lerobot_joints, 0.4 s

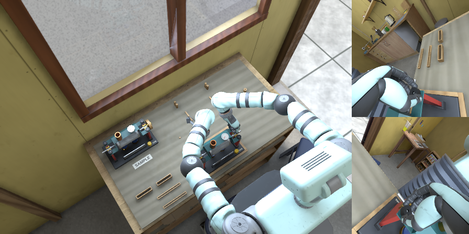R joints 71 24 -83 54 149 -125 -101, 440 -130 149, 0 0 -100, -99 -13 0, 12, tips 9 26 103, 21 51 104, 4 51 104. L joints 74 13 -84 52 140 -138 -118, 443 86 150, 0 1 -100, 71 -71 -1, 11, tips 17 -28 104, 21 -53 105, 4 -51 105. Torso joints 386. Base. Camera 50 435 1609, 37 -22 -90, -56 -83 -3
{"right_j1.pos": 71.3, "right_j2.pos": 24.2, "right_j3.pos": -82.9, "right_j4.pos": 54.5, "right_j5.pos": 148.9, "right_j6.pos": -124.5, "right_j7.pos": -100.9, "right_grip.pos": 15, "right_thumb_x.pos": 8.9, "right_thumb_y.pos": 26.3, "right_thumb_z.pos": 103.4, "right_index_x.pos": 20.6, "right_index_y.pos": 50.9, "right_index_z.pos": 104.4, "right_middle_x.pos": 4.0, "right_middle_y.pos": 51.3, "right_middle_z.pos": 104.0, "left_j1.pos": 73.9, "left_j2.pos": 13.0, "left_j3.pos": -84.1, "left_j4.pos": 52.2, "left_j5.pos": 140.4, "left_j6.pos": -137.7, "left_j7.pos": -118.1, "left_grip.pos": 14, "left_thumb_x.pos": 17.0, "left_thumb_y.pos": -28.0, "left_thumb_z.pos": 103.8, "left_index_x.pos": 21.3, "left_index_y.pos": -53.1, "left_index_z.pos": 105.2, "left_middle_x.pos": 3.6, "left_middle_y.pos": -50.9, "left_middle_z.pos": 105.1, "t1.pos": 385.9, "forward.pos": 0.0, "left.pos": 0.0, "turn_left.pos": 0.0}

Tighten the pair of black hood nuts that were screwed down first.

{"right_j1.pos": 70.5, "right_j2.pos": 28.6, "right_j3.pos": -82.7, "right_j4.pos": 57.6, "right_j5.pos": 150.0, "right_j6.pos": -113.9, "right_j7.pos": -93.6, "right_grip.pos": 0, "right_thumb_x.pos": 20.1, "right_thumb_y.pos": 53.6, "right_thumb_z.pos": 91.3, "right_index_x.pos": 17.8, "right_index_y.pos": 37.6, "right_index_z.pos": 99.7, "right_middle_x.pos": 4.2, "right_middle_y.pos": 39.9, "right_middle_z.pos": 98.8, "left_j1.pos": 72.8, "left_j2.pos": 14.9, "left_j3.pos": -83.3, "left_j4.pos": 61.7, "left_j5.pos": 132.4, "left_j6.pos": -140.3, "left_j7.pos": -126.0, "left_grip.pos": 0, "left_thumb_x.pos": 10.2, "left_thumb_y.pos": -50.0, "left_thumb_z.pos": 93.8, "left_index_x.pos": 18.0, "left_index_y.pos": -41.3, "left_index_z.pos": 100.9, "left_middle_x.pos": 4.7, "left_middle_y.pos": -39.9, "left_middle_z.pos": 99.1, "t1.pos": 385.2, "forward.pos": 0.0, "left.pos": 0.0, "turn_left.pos": 0.0}
